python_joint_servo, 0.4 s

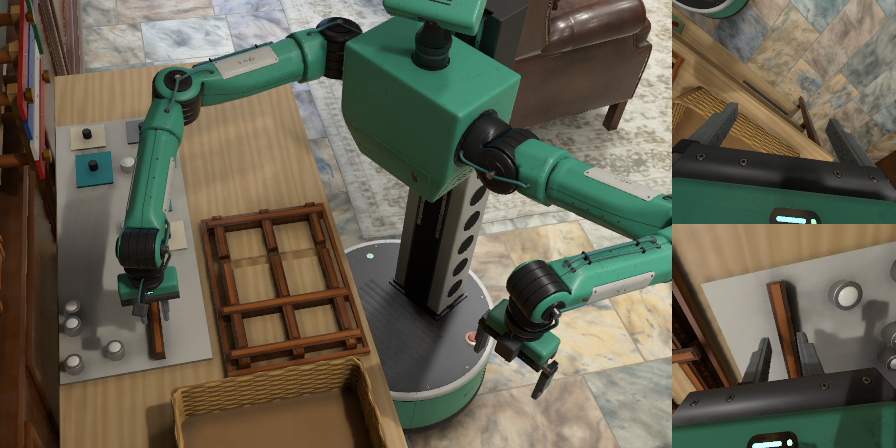R joints 94 14 -104 60 -80 80 -13, 736 -78 851, -1 0 -100, 86 -52 -1, 32. L joints 4 104 11 107 108 -99 19, 438 538 1059, 0 0 -100, 0 100 0, 110. Torso joints 542. Base. Camera 1190 824 2195, -49 -46 -74, -72 70 5
right.servo_j([1.634, 0.239, -1.818, 1.054, -1.398, 1.403, -0.235])
right.gripper.move(0.032)
left.servo_j([0.062, 1.819, 0.187, 1.862, 1.882, -1.731, 0.332])
left.gripper.move(0.110)
torso.move(0.542)
base.move(0.000, 0.000, 0.000)

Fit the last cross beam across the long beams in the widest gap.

right.servo_j([1.624, 0.237, -1.820, 1.046, -1.405, 1.394, -0.255])
base.move(0.000, 0.000, 0.001)
